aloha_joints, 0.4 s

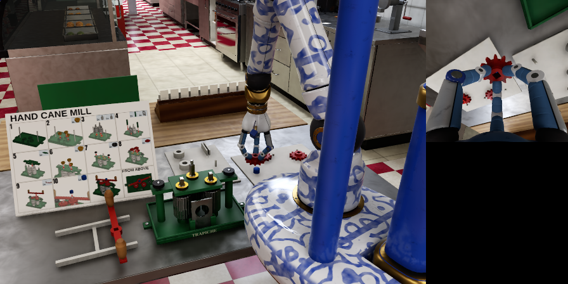R joints -8 26 -22 129 19 28 -44, 407 -72 111, 1 -1 -100, 96 27 1, 22, tips 0 -19 145, 16 10 145, -16 9 145. Torso joints 581. Base. Camera -417 630 689, 75 -49 -44, -55 -83 -1
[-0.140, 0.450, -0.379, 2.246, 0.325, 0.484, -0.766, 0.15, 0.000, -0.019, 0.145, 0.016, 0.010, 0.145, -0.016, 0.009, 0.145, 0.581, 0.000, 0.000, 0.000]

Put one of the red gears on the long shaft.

[-0.466, 0.290, -0.418, 2.262, 0.179, 0.615, -0.423, 0.05, 0.000, -0.004, 0.138, -0.002, -0.003, 0.133, 0.002, -0.001, 0.134, 0.581, 0.000, 0.000, 0.000]
